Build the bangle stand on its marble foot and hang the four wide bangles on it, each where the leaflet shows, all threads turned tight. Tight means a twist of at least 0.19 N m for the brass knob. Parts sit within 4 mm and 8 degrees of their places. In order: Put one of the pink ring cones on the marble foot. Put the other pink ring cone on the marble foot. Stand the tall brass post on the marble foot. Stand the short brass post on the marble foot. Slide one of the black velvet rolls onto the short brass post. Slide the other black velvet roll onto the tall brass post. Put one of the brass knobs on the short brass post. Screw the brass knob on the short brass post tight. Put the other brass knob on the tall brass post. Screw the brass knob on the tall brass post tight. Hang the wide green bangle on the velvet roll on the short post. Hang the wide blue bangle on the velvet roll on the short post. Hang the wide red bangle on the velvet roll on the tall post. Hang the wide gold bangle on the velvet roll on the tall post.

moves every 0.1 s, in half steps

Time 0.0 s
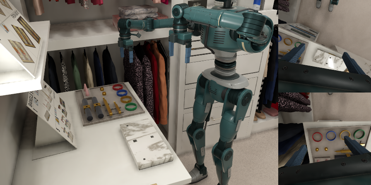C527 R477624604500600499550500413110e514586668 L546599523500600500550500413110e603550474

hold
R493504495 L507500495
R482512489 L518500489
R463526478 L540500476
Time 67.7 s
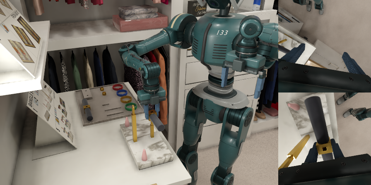C527 R511645471500600500594500533036e485596541 L586599435500600500565500424110e655562412

R500510500
R500510500500500502500
R500510500
R500508500
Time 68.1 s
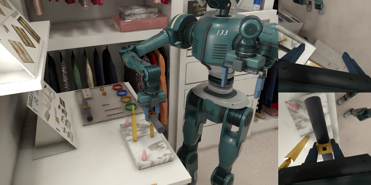C527 R511648471499600500595501533036e485597541 L586599435500600500565500424110e655562412

R500508500
R500510500
R500510500
R500510500
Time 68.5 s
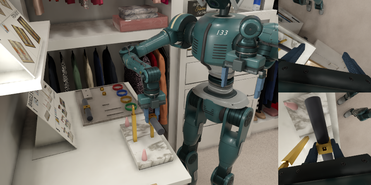C527 R511650471499600500595500533036e486598541 L586599435500600500565500424110e655562412

R500510500
R500510500
R500508500
R500508500
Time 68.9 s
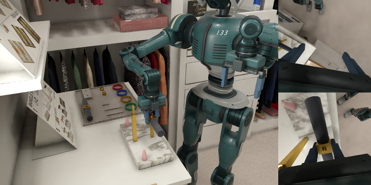C527 R511652471499600500595501533036e486599542 L586599435500600500565500424110e655562412

R502508500e498494500
Re498494500
hold
hold
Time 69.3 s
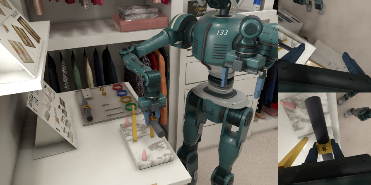C527 R511653471499600500595501533036e486598541 L586599435500600500565500424110e655562412

R500502500500500500511
hold
hold
hold
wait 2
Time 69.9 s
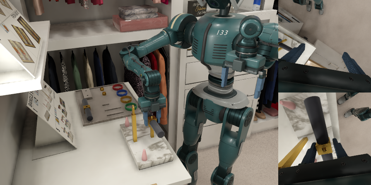C527 R511653471499600500595501533047e486599541 L586599435500600500565500424110e655562412

R498492500
R498480500
R500464500
R501454504
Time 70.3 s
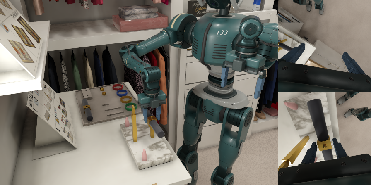C527 R511648471499600500594501533047e485597541 L586599435500600500565500424110e655562412

R497446517
R494444532
R490454555
R481466575
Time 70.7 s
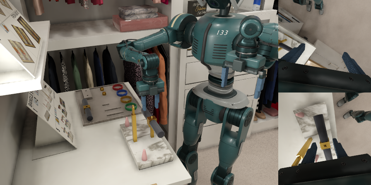C527 R509637480499600500594501533047e482592547 L586599435500600500565500424110e655562412

R469484585
R455496588
R439510578
R423520567
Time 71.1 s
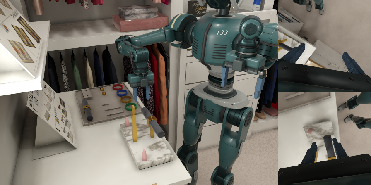C527 R498637497499600500594501533047e478591567 L586599435500600500565500424110e655562412

R413528557e500492577
R408530553500498500500
R406530552500498500500
R404532552
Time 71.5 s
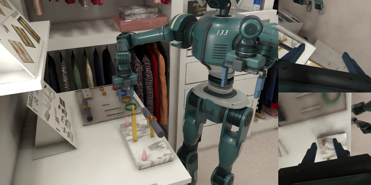C527 R478643509500600500594500534047e478590582 L586599435500600500565500424110e655562412

R403532550
R405530550
R404532552
R404532552
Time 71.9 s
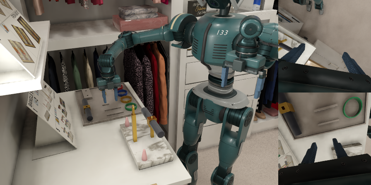C527 R457650520500600500594500534047e480591590 L586599435500600500565500424110e655562412

R406530552
R408530552
R406532552e499500496
R405532550e495502483
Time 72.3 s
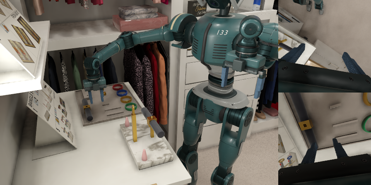C527 R437657531500600499594500533047e481591591 L586599435500600500565500424110e655562412

R413528545e496504478
R430524537
R448516526
R470510514500498500500
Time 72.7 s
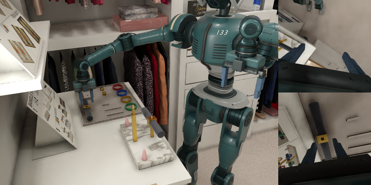C527 R423661538500600499594500534047e480593586 L586599435500600500565500424110e655562412

R485504505
hold
hold
hold
R500508500
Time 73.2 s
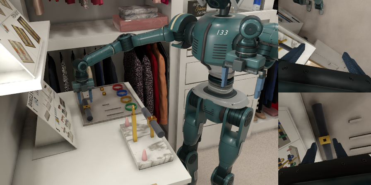C527 R422662538500600499594500534047e479593585 L586599435500600500565500424110e655562412

R502518500
R504532499
R502540500
R502542500
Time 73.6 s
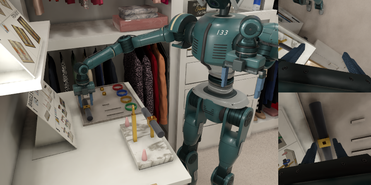C527 R422668538500600499594500534047e480596583 L586599435500600500565500424110e655562412

R502538500
R500528500
R500518500
R500508500
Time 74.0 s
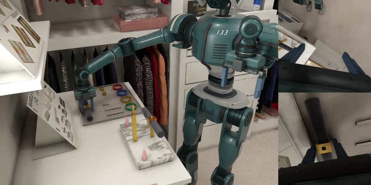C527 R422674538500600499594500534047e480598581 L586599435500600500565500424110e655562412

R500502500
hold
R500500500500500502460
R500500500500500502460
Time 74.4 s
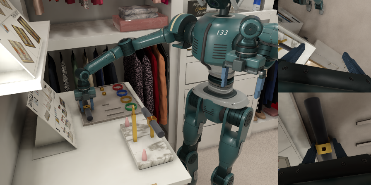C527 R422674538499600499594501534040e480599581 L586599435500600500565500424110e655562412

R500500500500500500460
hold
hold
hold
R500492500
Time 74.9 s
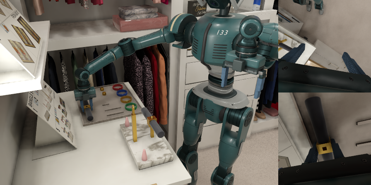C527 R422674538499600499594501534036e480599581 L586599435500600500565500424110e655562412

R500482500
R500464500
R502452498
R507438493
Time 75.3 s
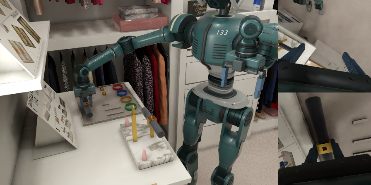C527 R423668538499600499594501534036e480596584 L586599435500600500565500424110e655562412

R516432485
R527430469
R541436456e495476505
R554440441e496476501
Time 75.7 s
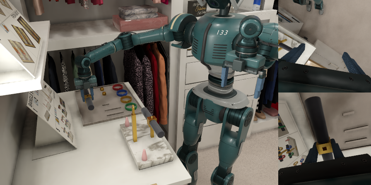C527 R428653532499600499594501534036e479591587 L586599435500600500565500424110e655562412

R563442432500502500500e494480491
R566444429e492484479
R566444427
R566444427
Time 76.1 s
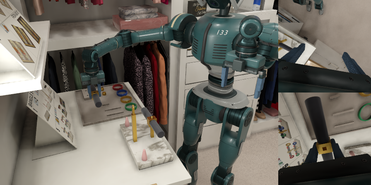C527 R442641517499600500594501533036e478587584 L586599435500600500565500424110e655562412

R568444427
R568446427
R568450427
R571456422e497484438
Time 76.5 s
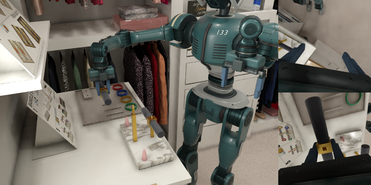C527 R457630502499600500594501534036e477585574 L586599435500600500565500424110e655562412

R571462422e498482435
R573466422
R573468420500502500500
R574468417
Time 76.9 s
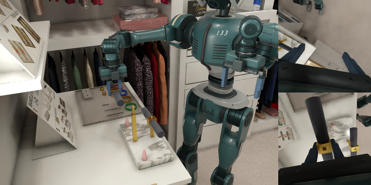C527 R473622485499600500594501533036e477582558 L586599435500600500565500424110e655562412

R571470422
R568474427
R561482434
R546494449
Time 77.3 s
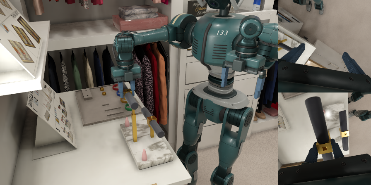C527 R487617469499600500594501533036e482580542 L586599435500600500565500424110e655562412

R530504466
R517510483
R507510493500500498500e503500493
R502506498e500496500
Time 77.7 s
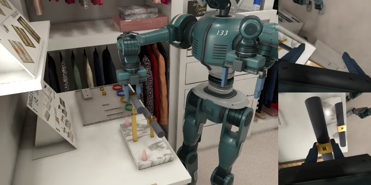C527 R492619464499600500595501533036e484580537 L586599435500600500565500424110e655562412

hold
hold
hold
R498500502
R498504502
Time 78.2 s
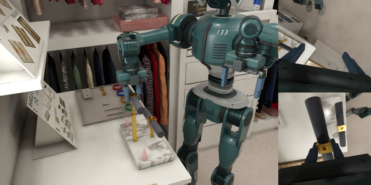C527 R492619464500600500595500533036e484580537 L586599435500600500565500424110e655562412

R500506500
R500508500
R500508500
R500508500
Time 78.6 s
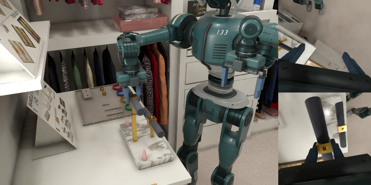C527 R491621465500600500595500533036e484581538 L586599435500600500565500424110e655562412

R500508500
R500508500
R500510500
R500510500500500502500
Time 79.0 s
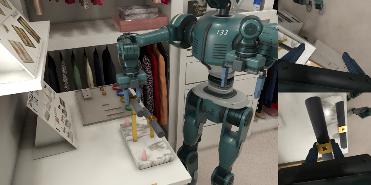C527 R491623464500600500595500533036e484582538 L586599435500600500565500424110e655562412

R500510502
R500508500
R500508500
R500510500
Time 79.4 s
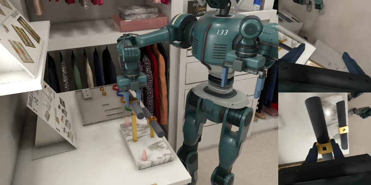C527 R491625465499600500595501533036e484583538 L586599435500600500565500424110e655562412

R500510500
R500510500
R500510500
R500510500
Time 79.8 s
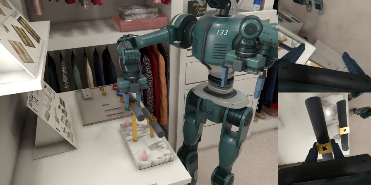C527 R491627464499600500595501533036e484584538 L586599435500600500565500424110e655562412

R500510500
R500510500
R500508502
R500508502
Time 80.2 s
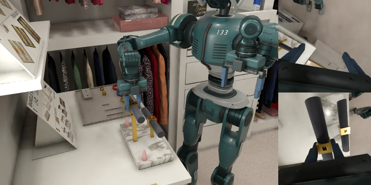C527 R491630465499600500595501533036e484585538 L586599435500600500565500424110e655562412

R500510500
R500510500
R502510500
R502510500
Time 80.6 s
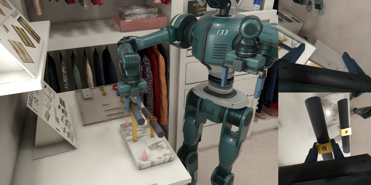C527 R491632465499600500595501533036e484586538 L586599435500600500565500424110e655562412

R500510500
R500508500
R500506500
hold
